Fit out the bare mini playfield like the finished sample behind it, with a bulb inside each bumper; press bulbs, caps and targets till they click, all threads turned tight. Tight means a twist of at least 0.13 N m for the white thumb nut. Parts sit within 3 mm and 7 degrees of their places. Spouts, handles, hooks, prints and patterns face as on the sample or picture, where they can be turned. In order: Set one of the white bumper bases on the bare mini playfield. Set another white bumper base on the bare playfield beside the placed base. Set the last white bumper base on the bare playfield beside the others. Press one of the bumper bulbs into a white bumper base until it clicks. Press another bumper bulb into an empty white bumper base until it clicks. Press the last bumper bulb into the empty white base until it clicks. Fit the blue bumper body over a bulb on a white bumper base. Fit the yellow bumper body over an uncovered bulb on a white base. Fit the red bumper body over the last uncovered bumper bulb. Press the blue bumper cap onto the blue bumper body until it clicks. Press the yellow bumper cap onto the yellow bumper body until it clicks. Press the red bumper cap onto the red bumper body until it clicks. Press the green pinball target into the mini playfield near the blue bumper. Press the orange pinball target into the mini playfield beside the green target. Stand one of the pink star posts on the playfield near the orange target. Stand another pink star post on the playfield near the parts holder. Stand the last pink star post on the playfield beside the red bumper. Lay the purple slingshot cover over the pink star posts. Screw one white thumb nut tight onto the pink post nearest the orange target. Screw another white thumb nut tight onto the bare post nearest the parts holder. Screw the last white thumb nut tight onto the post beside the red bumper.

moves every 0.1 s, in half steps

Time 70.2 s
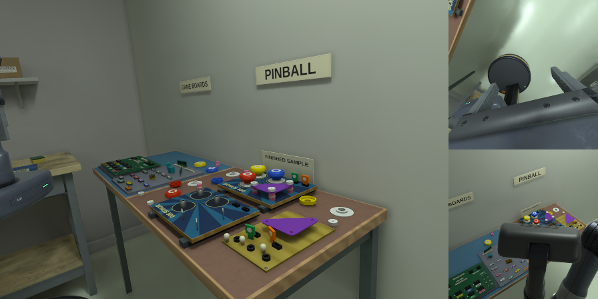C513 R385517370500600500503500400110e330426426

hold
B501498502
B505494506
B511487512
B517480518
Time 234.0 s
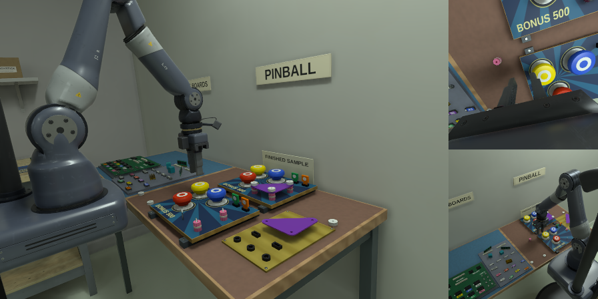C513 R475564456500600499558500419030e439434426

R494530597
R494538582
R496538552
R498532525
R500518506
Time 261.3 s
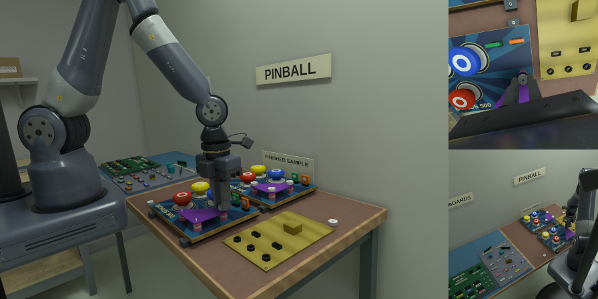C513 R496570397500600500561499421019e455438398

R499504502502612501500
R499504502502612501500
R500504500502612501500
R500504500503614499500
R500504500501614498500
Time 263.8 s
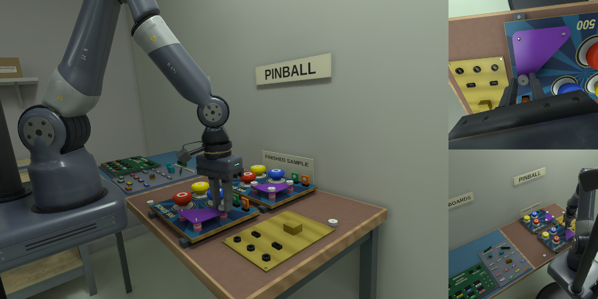C513 R497571397500600501420500561027e455438398

R500498500500388500500
R498500499500388500500
R498500499500390500500
R498500499500388500500
R500498500500388500500
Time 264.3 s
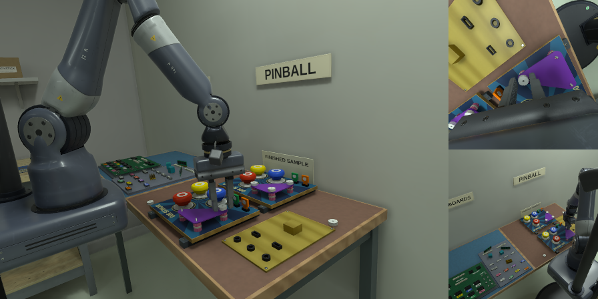C513 R496571397500600500404500472027e455438398

R500498500500388500500
R500498500500390500500
R498500499500390500500
R498500499500390500500
R500500500500388500500
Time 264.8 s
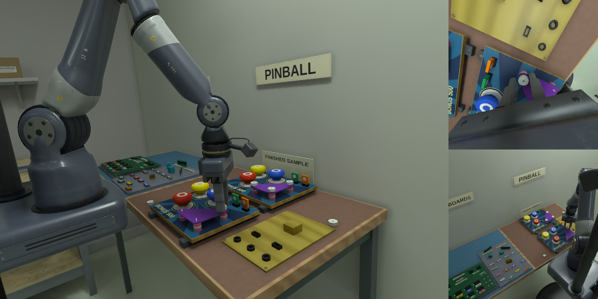C513 R496571397500600500487500401027e455438398

R500498500500388500500
R498498499500388500500
R498500499500390500500
R500500500500390500500
R500500500500388500500
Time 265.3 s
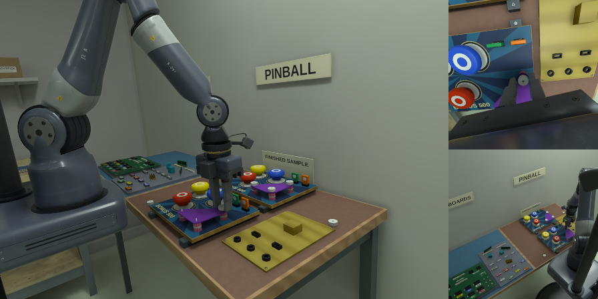C513 R497571397500600500579500438027e455438398

R498498499500388500500
R498498499500388500500
R500498500500388500500
R500500500500390500500
R498500499500388500500
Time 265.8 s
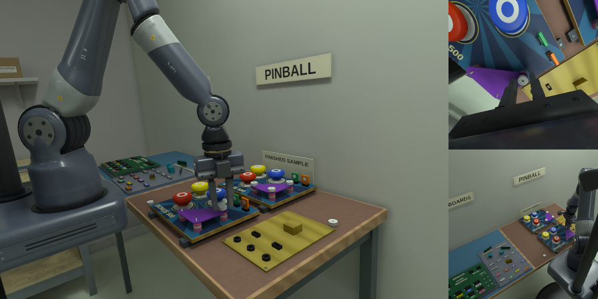C513 R497570397500600501593500537027e455438398

R498500499500388500500
R500498500500388500500
R500498500500402500473
R500500500501480498500
R500500500501566498500
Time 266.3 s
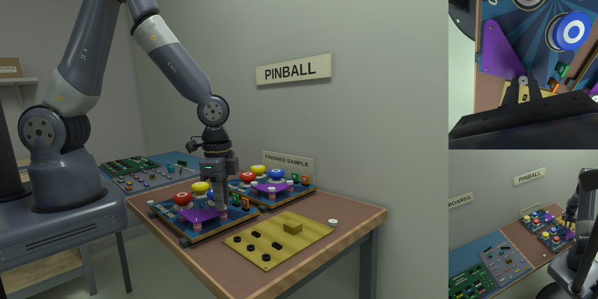C513 R496570397500600500536500593020e455438398

R500500500500606500500
R500500500500612500500
R500500500500612500500
R500500500500612500500
R500500500500612500500
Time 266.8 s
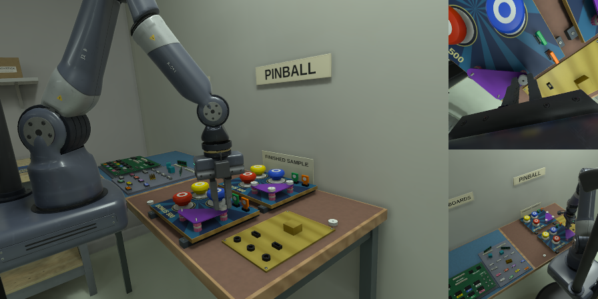C513 R496570397500600500599500513019e455438398

R500500500500612500500
R500500500500612500500
R500500500500610500500
R500500500500612500500
R500500500500612500500
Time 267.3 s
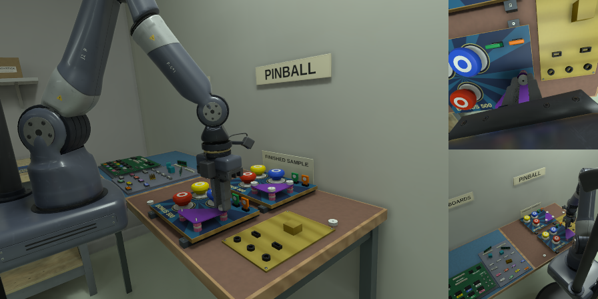C513 R496570397500600501561500421019e455438398

R500500500500610500500
R500500500500612500500
R500500500500612500500
R500500500500612500500
R500500500500612500500
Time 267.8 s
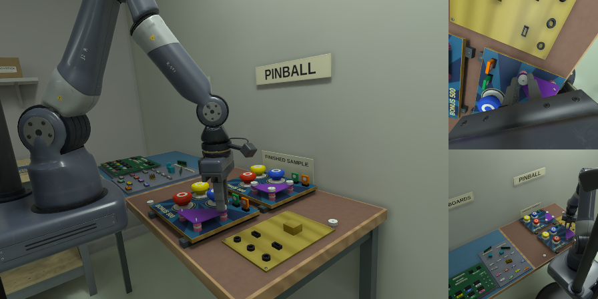C513 R496570397500600501462501407019e455438398

R500500500500612500500
R500500500500612500500
R500500500500612500500
R500500500500612500500
R500500500500612500500
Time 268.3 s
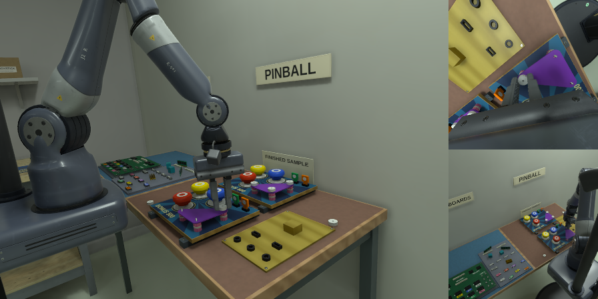C513 R496570397500600500401500486019e455438398

R500500500500612500500
R500500500500614500500
R500500500500614500500
R500500500500612500500
R500500500500610500500
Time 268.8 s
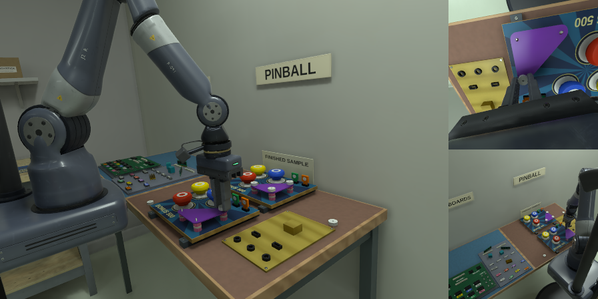C513 R496570397500600500438500579019e455438398

R500500500500604500500
R500500500500564500500
R500500500500524500500
hold
hold
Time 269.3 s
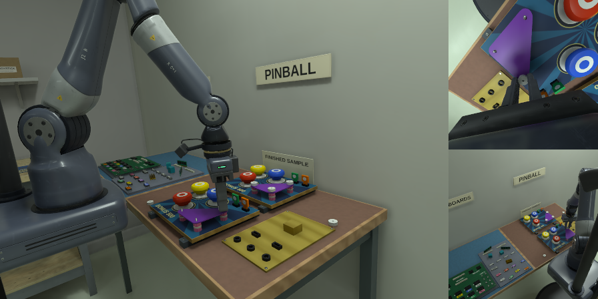C513 R496570397500600500484500599019e455438398

R500500500500454500510
R500500500500406500508
R500500500500390500500
R498500499500390500500
R498500499500388500500
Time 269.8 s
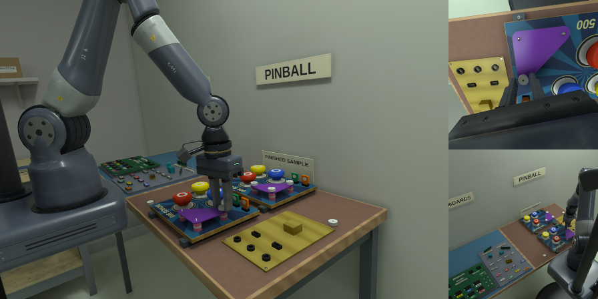C513 R496571397500600500421500561027e455438398

R500498500500388500500
R500498500500388500500
R498500499500388500500
R498500499500388500500
R498500499500388500500
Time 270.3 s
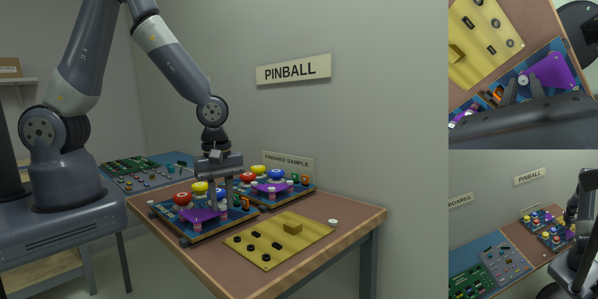C513 R496571397500600500408501461027e455438398

R500498500500390500500
R500498500499388502500
R500500500499388502500
R498500499500388500500
R498500499500388500500
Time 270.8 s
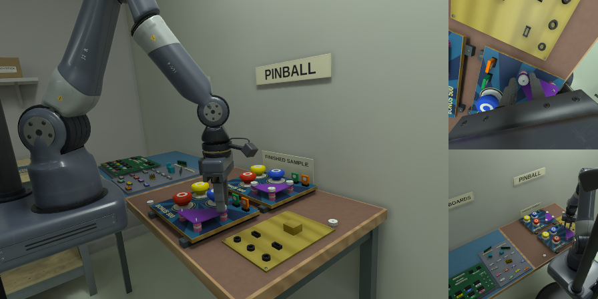C513 R496571397500600500486500401027e455438398

R500498500500388500500
R500500500500388500500
R498500499500388500500
R498500499500388500500
R500498500500390500500
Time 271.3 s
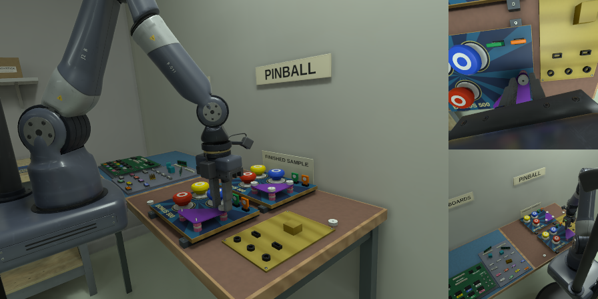C513 R496571397500600500579500438027e455438398

R500498500500388500500
R498498499500388500500
R498500499500388500500
R500500500500388500500
R500500500500390500500
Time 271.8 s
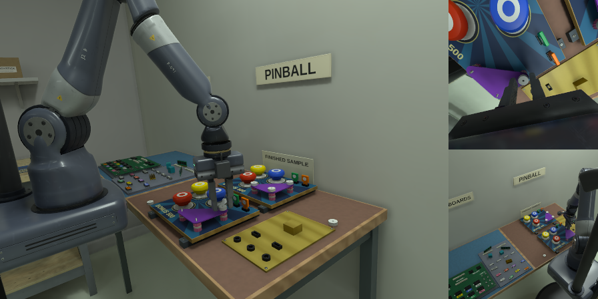C513 R496570397500600500593500538027e455438398

R500500500500390500500
R498500499500388500500
R498498499500404500473
R500498500500482500500
R500500500500564500500
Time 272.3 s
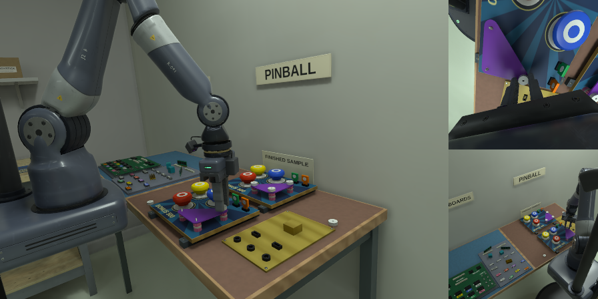C513 R496570397500600500542500591020e455438398

R500500500501604498500
R500500500500612500500
R500500500500612500500
R500500500500612500500
R500500500500612500500
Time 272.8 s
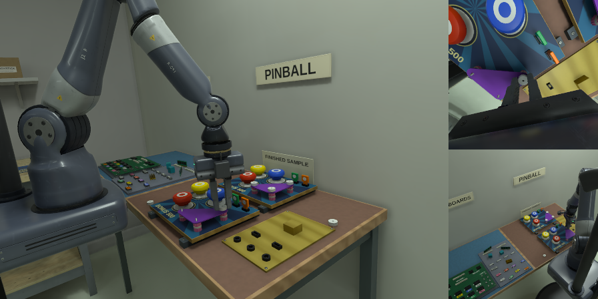C513 R496570397500600501599500513019e455438398

R500500500500612500500
R500500500500610500500
R500500500500612500500
R500500500500612500500
R500500500500610500500
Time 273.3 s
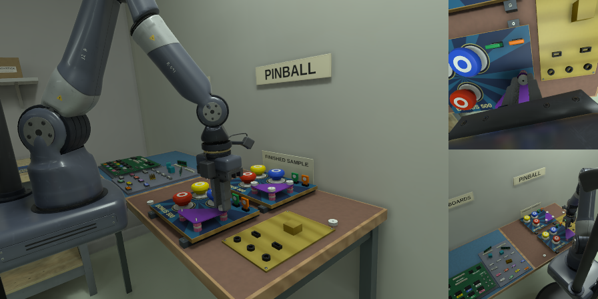C513 R496570397500600501561500421019e455438398

R500500500500610500500
R500500500500612500500
R500500500500614500500
R500500500500612500500
R500500500500612500500
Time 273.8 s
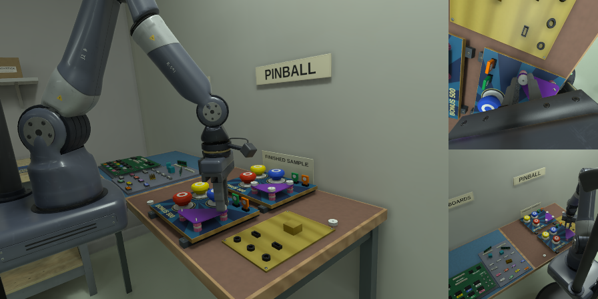C513 R496570397500600500462500407019e455438398

R500500500500612500500
R500500500500612500500
R500500500500612500500
R500500500500610500500
R500500500500610500500
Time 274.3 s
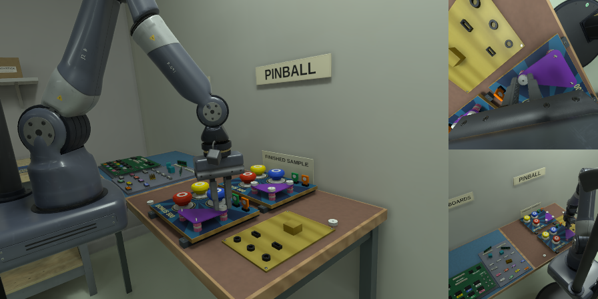C513 R496570397500600500401500485019e455438398

R500500500500612500500
R500500500500614500500
R500500500500612500500
R500500500500612500500
R500500500500612500500
